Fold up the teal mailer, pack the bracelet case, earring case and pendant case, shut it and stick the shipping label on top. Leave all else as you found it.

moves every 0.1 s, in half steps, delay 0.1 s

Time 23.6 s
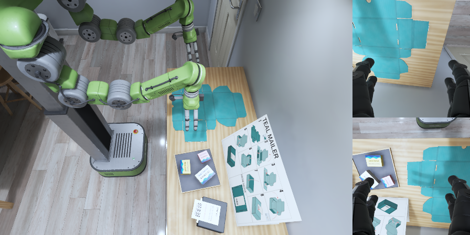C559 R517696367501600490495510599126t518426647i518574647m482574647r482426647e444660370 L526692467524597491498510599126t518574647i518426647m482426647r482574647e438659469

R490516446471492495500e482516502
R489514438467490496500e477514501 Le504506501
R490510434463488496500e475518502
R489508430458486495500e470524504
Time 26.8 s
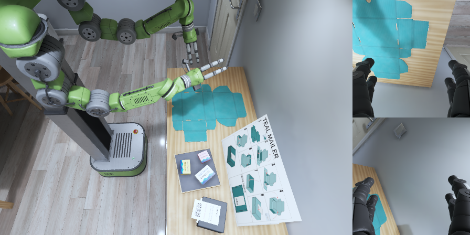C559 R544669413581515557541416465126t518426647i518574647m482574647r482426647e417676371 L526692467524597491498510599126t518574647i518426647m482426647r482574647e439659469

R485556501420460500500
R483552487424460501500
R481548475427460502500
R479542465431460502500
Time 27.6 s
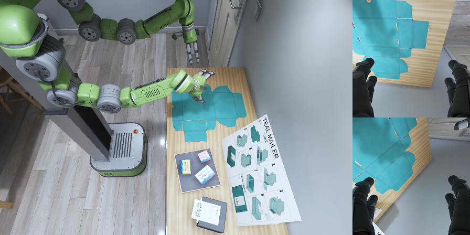C559 R537690403548574547528436572126t518426647i518574647m482574647r482426647e432667370 L526692467524597491498510599126t518574647i518426647m482426647r482574647e439659469

R480512441455470509500
R481506443458472508500
R482502447461474509500e525488500
R483498451467478509500
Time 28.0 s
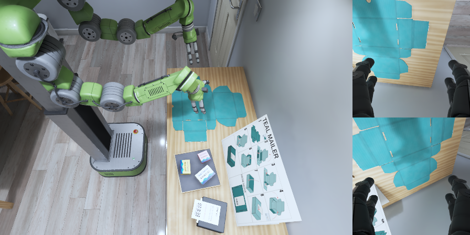C559 R532693390535589531512463592126t518426647i518574647m482574647r482426647e437663369 L526692467524597491498510599126t518574647i518426647m482426647r482574647e439659469

R485498456471482508500
R487494462475484507500
R487494468479486507500
R489494474485490505500
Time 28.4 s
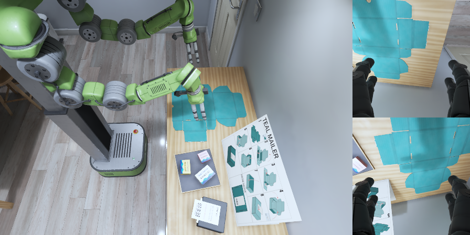C559 R530693382528594518502481598126t518426647i518574647m482574647r482426647e440661369 L526692467524597491498510599126t518574647i518426647m482426647r482574647e439660469

R491496480489492504500
R494496487492496503500
R496496495496498501500
hold
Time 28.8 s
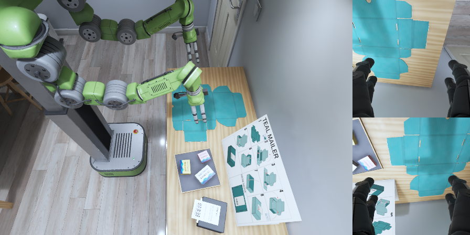C559 R529692377524596511496490599126t518426647i518574647m482574647r482426647e441659369 L526692467524597491498510599126t518574647i518426647m482426647r482574647e439660469

R498500501
hold
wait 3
R494498500
hold
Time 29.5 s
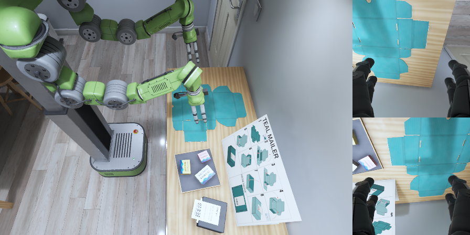C559 R529692377524597511496490599126t518426647i518574647m482574647r482426647e441659369 L526692467524597491498510599126t518574647i518426647m482426647r482574647e439660469

hold
R498496501
hold
R498500501 L497500499
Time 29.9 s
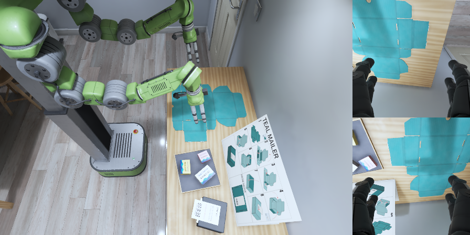C559 R528692377524597511496490599126t518426647i518574647m482574647r482426647e441659369 L526692467524597491498510599126t518574647i518426647m482426647r482574647e439660469

R498510501e506512500 L497510499e502510499
R497524499e506528500 L497524499e503526501
R497540499e504542499 L496540501e503540501
R498552501e502550499 L498552501e500548500
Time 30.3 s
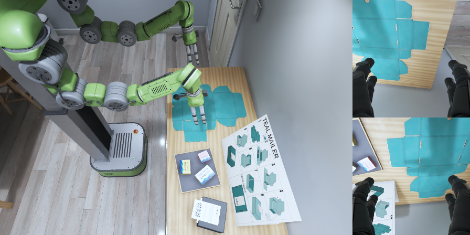C559 R528696377524597511496490599126t518426647i518574647m482574647r482426647e441662369 L526695467524597491498510599126t518574647i518426647m482426647r482574647e439662469

R498558501e502552499 L498558501e500552500
R498552501e502550499 L497552499e500550500
R497546499e502546499 L498546501e502548499
R496544499e504546499 L496544499e503546501
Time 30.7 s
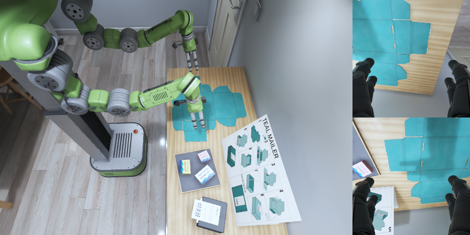C559 R528707377524597511496490599126t518426647i518574647m482574647r482426647e441673369 L526707467524597491498510599126t518574647i518426647m482426647r482574647e438672469

R496544499e504546499 L496544501e503546501
R498536501e506542500 L497536499e504542501
R498524501e506530500 L498524501e506532500
Re506514500
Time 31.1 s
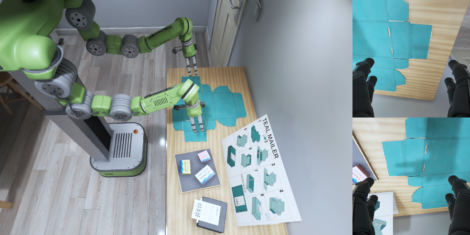C559 R528715377524597511496490599126t518426647i518574647m482574647r482426647e441682369 L526715467524597491498510599126t518574647i518426647m482426647r482574647e438682469

hold
hold
hold
hold
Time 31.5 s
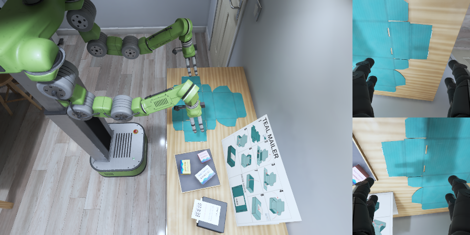C559 R528716377524597511496490599126t518426647i518574647m482574647r482426647e441684369 L526716467524597491498510599126t518574647i518426647m482426647r482574647e439684470

R527522512503500501500 L527522480497500499500t500496500i500504500m500504500r500495500
R555544526506500500500 L557544462496502499500t500490500i500510500m500510500r500490500
R573554534506500500500 L572556452494502500500t500488500i500512500m500512500r500488500
R573556534506500500500 L572556452493502498500t500490500i500511500m500511500r500489500
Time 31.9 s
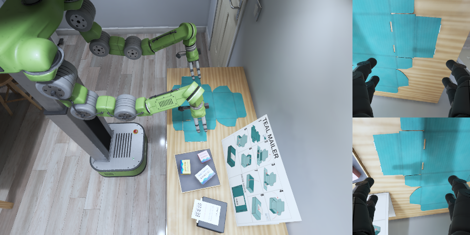C559 R535722380523596513496487599126t518426647i518574647m482574647r482426647e446684370 L533722462524597489499512599118t518567647i518433647m482433647r482567647e443684468

R569558534506500498500 L565560455493502498500t500493500i500511500m500511500r500489500
R558560529505500496500 L557564462494500496500t500494500i500511500m500511500r500489500
R541570520 L543574477496500495500t500495500i500511500m500511500r500489500
R525578512503500497500 L527582493t500494500i500511500m500511500r500489500
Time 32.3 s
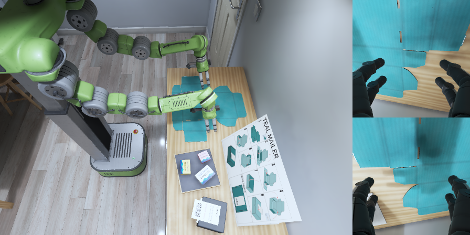C559 R549735387522596517496484599126t518426647i518574647m482574647r482426647e457681372 L547735454523596484499516599095t518557647i518446647m482446647r482553647e454681466

R510566505 L511568502t500493500i500509500m500509500r500496500
R503542501 L502546506t500492500i500504500m500504500r500496500
R498520501 L497522503t500491500i500503500m500503500r500496500
Lt500501501i500504500m500504500r500495500
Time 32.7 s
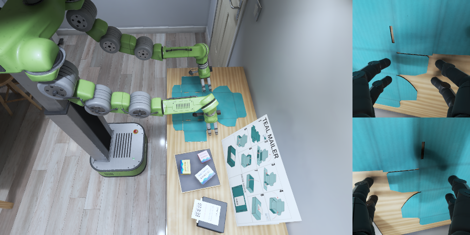C559 R552745388523596517496483599126t518425646i518574647m482574647r482426647e460681372 L550746454525596484500516599078t518549647i518455647m482455647r482546647e457682466

Lt500491500i500519498m500519498r500481498
Lt501479498i500533493m500533493r500467493
R495510498t501502501 L496514499t501473495i500535490m500535490r500464490
R484506497 L491512505t501498500i500486501m500486501r500513501
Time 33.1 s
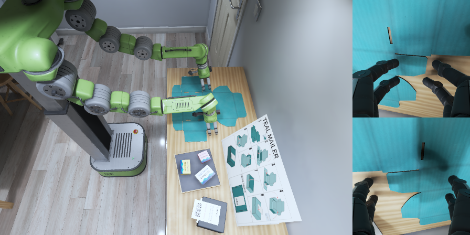C559 R552746388523596516496485599126t518425646i518574647m482574647r482426647e461681373 L550746455525596485500515599045t518538646i518477644m482477644r482523644e457682466

R474502498 L487504513t500512502
R473500501504496501500 L483500518t500521504
R479502505 L479502520t500519502r500513501
R487502506502496499500t501502501 L474506517498498501500t500515500
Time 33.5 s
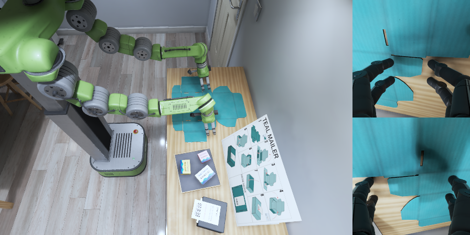C559 R548746388523596517494484599126t518426647i518574647m482574647r482426647e457684372 L548746457525595484500516599063t518538647i518459646m482459646r482540646e455684467

R492502507t501502501 L469508515498494501500t500513500
R486502509503494501500 L455510516499490503500
R477502514503490501500t501503501 L442510516499488503500t501505500
R470502519503488501500t501504501 L433510514498486501500t501503500
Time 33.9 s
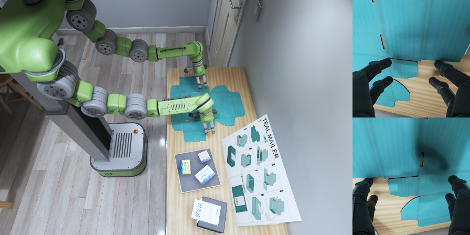C559 R547746389523596517492484598126t518424646i518574647m482574647r482426647e455686373 L543746459526595485496516599075t518548647i518457646m482457646r482543647e449688468

R469502519502486499500 L431510515496486501500t501500500
R469502519502486499500t501504501 L431510515497486503500t501499500
R471502520503486501500 L435510514497486503500t502498500
R471502520503486501500 L436510511498486501500t502497501
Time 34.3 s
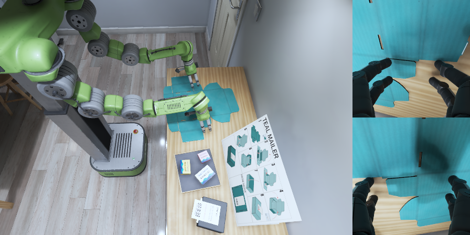C559 R541745393521596520481484597126t519426647i518574647m482574647r482426647e451689373 L529746463527595488486516598075t518548646i518457646m482457646r482543647e437695468

R471504520503488501500 L436508511498486501500
R474504517503490501500 L444508511497488503500t501498501
R479502513503492501500 L458510508497492503500
L476510504
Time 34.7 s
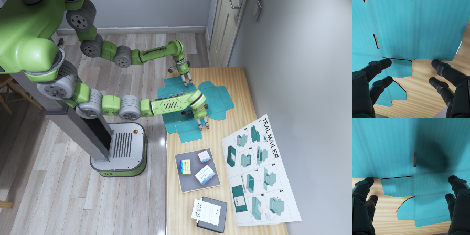C559 R536745396519596522473484595126t519426646i518574647m482574647r482426647e447691374 L518746465528595490478516596070t519543647i518457646m482457646r482543647e425699468

L488510502498498501500
hold
Lt500502500
R496504501t500503502 Lt500503500
R494504502501498502500 L489508498498498501500
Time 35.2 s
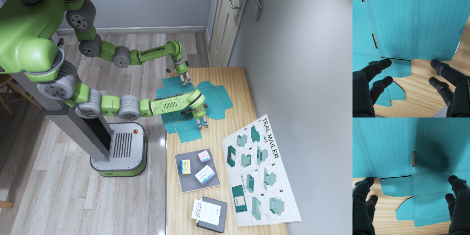C559 R535745397519596522472484595126t519426646i518574647m482574647r482426647e447691374 L517746465528595491477516596068t519541647i518457646m482457646r482543647e423700468

R492504503501496502500t499503502 L484508497498496501500
R492504503503496501500 L480508498498496501500t501504500
R490498501t500503501 L485504499496496501500
R480474492501502502500t500504501 L506484492489500499500
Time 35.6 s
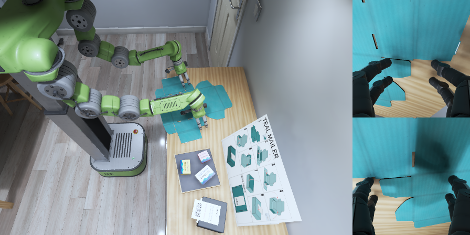C559 R534746397518596522470484594126t518425647i518574647m482574647r482426647e447691375 L515746465528595491475516595069t518542646i518457646m482457646r482543647e421700468

R463450485497506503500 L530462488482504496500
R435456495496508506500t500499499 L539460495472508493500t500500501
R406480511492510509500t500497499 L532474506465508491500t499498500
R393498520491510511500 L526484514463508490500
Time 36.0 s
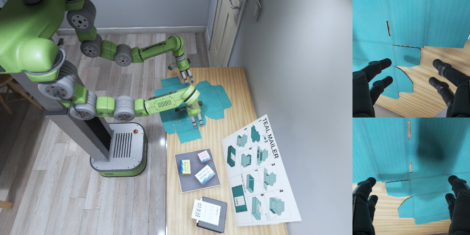C559 R527739395517597520474485595126t518429648i518574647m482574647r482426647e441692374 L520741463530593480478527594072t519545647i518457646m482457646r482543647e425698470

R392500524491510511500 L525486517463508490500
R392502524489510512500 L527488518463508490500
R393502522490510514500e434508504 L527490516464508489500
R393504520490510514500e438508498 L527490516464508489500
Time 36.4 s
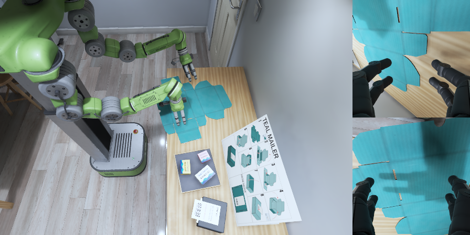C559 R502739400511599511483491598126t518426647i518574647m482574647r482426647e425695375 L526738466534580451487555582070t518543647i518457646m482457646r482543647e430696476

R393504520492510513500 L526490514463508491500
R391504522491510511500 L526490514463508491500
R395510521491510511500 L527494512464508489500
R415534516491508511500 L526512502469506489500
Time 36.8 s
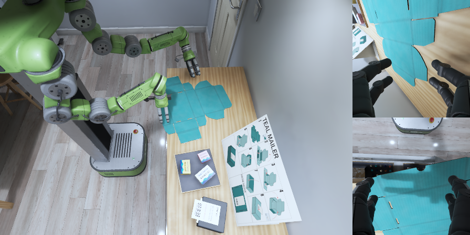C559 R483739404505600505490496599126t518426647i518574647m482574647r482426647e410696374 L532736468535565433494573568070t518543647i518457646m482457646r482543647e437694484

R438558511494506508500 L523528492474504492500
R468554505498504505500 L514526491486502496500
R487536500
R496522499
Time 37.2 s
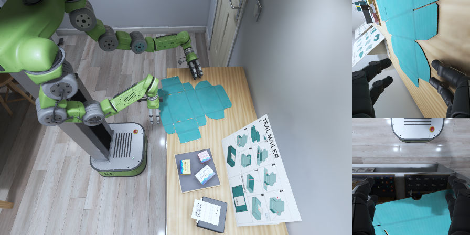C559 R470749406500600500495500600126t518426647i518574647m482574647r482426647e402698372 L537739468536549420501585553070t518543647i518457646m482457646r482543647e444691489

R495520498 L496498493
R497514499 L502498476
L510498456
L515500446
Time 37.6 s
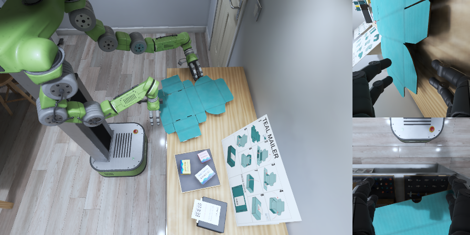C559 R470752406500600501495499600126t518426647i518574647m482574646r482426647e401699372 L537739465536549421501585553070t518543647i518457646m482457646r482543647e444692488

L515498444
L513498445
R497498499 L510498448
R497490499m500499501 L505498466
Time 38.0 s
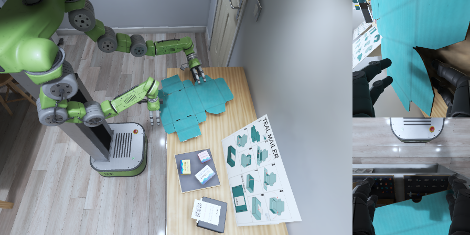C559 R470753406500600501495499600126t518426647i518574647m482575646r482426647e401699372 L541739453536550421501584554070t518543647i518457646m482457646r482543647e445692483

R497482499
R498476501m500498501
R501472502499500498500m500499500
R511462502501496491500
